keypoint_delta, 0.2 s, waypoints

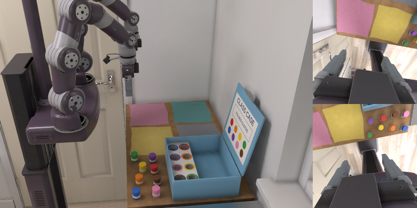R -126 642 1279, 0 100 0, 9 0 -100, 86. L -125 633 1571, 0 100 0, 9 0 -100, 94. Base. Camera 1009, 0 49 87, 100 1 0

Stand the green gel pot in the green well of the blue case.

R502543492500499494499499506 L500500500 B500500500
